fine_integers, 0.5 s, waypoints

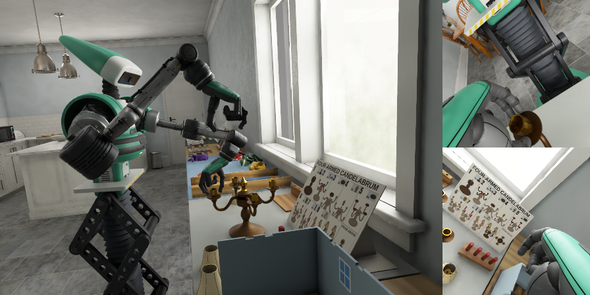R 436 -335 463, -1 0 -100, 98 18 -1, 40, tips 15 9 117, 15 85 118, 6 43 74, -10 40 66, -22 39 59. L 375 -53 199, 0 0 -100, 99 13 0, 35, tips 15 -22 124, 24 -72 125, 6 -72 125, -10 -40 63, -21 -40 55. Base. Camera 396 -1133 538, 2 99 -16, 100 -3 -8
43581,-33533,46301,-20089,-24059,26,4045,1495,859,11682,1523,8498,11783,641,4309,7376,-977,3992,6608,-2167,3898,5922,37532,-5271,19948,-20774,-23561,-46,3518,1531,-2174,12397,2379,-7185,12516,617,-7200,12506,-1000,-4044,6256,-2142,-4002,5505,0,0,0

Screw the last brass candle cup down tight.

43591,-33485,46250,-20034,-24128,9,4058,1489,852,11680,1523,8446,11784,641,4363,7344,-982,4015,6591,-2142,3899,5885,37486,-5193,19901,-7930,-30352,-8,3541,1528,-2224,12398,2336,-7208,12516,613,-7186,12493,-997,-4001,6587,-2133,-3911,5957,0,0,6
